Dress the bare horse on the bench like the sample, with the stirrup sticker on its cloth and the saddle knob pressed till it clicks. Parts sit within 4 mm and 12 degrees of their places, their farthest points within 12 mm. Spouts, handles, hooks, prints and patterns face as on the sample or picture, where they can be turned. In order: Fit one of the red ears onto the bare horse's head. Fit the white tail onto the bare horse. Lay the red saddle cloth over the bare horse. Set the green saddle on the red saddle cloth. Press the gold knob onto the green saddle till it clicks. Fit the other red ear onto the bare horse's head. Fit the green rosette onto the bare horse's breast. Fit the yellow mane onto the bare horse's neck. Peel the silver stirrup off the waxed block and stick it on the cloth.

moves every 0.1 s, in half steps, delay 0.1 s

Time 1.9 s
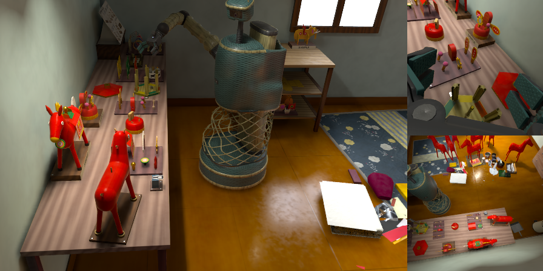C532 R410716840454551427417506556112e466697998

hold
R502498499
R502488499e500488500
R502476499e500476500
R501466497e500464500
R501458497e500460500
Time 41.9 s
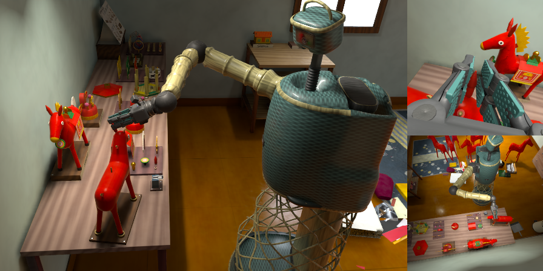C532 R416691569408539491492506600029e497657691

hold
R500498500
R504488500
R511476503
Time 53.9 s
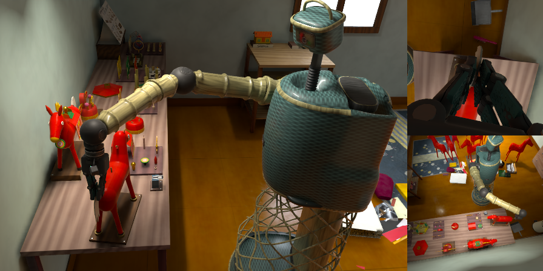C532 R414718491499598482400500508009e483656601

R501510509
R502510511
R503510512
R501514513
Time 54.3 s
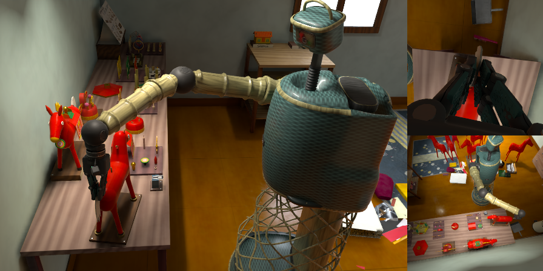C532 R414720493499598482400500508009e483657603

R500514512
R501512509
R501512506
hold
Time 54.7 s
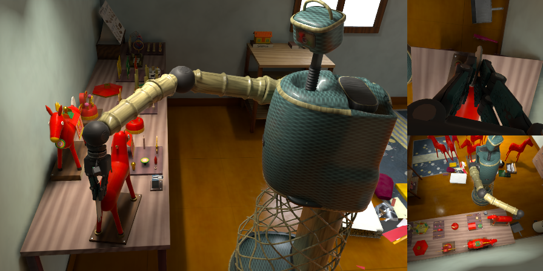C532 R415722495498598482400500508009e482657606

R500512504
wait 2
R500506504
R501502502502500499517
hold
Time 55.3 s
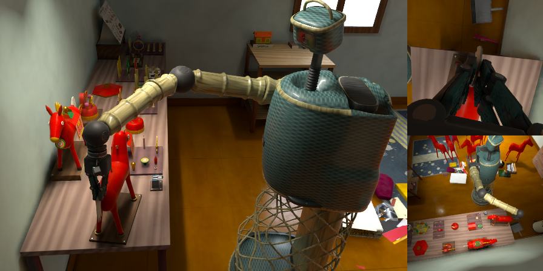C532 R415722495498598482400500508009e482657606

hold
hold
R501496497
R500484496
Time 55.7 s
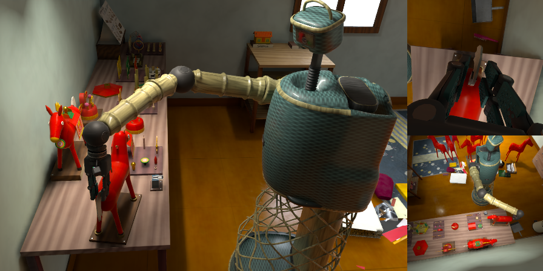C532 R415722496499598482400500508026e482657606

R499470491
R501452486
R503438485
R510434497
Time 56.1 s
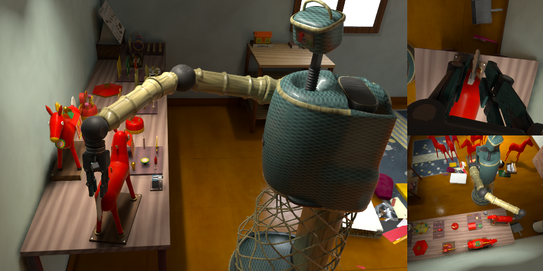C532 R415714493499598482400500508026e483655604

R523436515
R539450547501498502500
R552464572
R558478586502498499500
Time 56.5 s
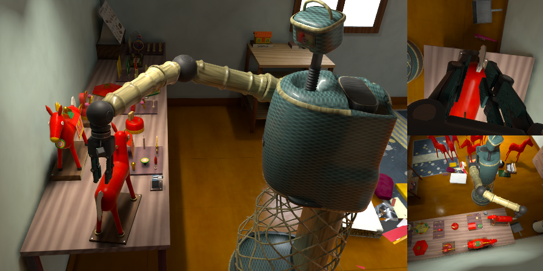C532 R421702499497598483400499508026e484646610

R561488592503498498540
R560496594503498498540
R559500595503496498540
R555502597502496496540
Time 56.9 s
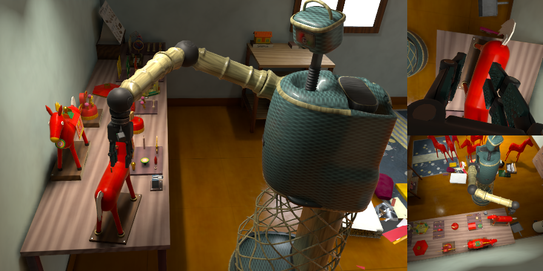C532 R435700521497599485400498506064e486638640

R554504598502498496540
R550506600503498498532
R547504600506496499500
R543504600505496497500
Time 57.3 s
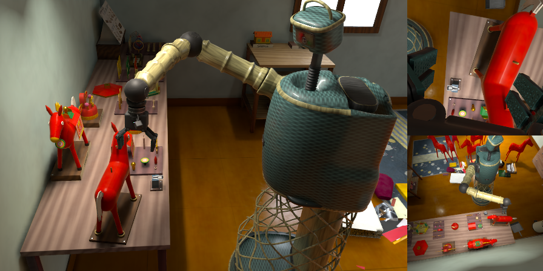C532 R445700543498599487400498504112e491635662

R539506605505496497500
R529506608506494499500
R520506609508494498500
R508510607508494498500
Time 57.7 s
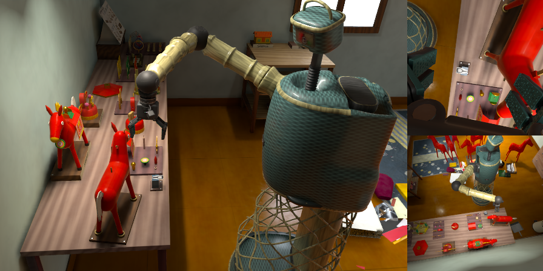C532 R451701563498599490400498500112e497635677

R493516606508494498500
R477520607508494498500
R466526604506496499500
R458532594506496499500
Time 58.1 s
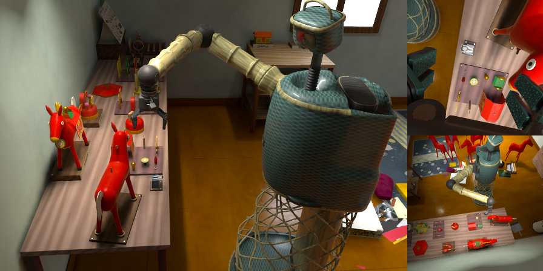C532 R448704586500600494400499496112e505637693

R451534590506496499500
R444536586e512532532
R441540581503498501500e507538528
R440544580503498501500
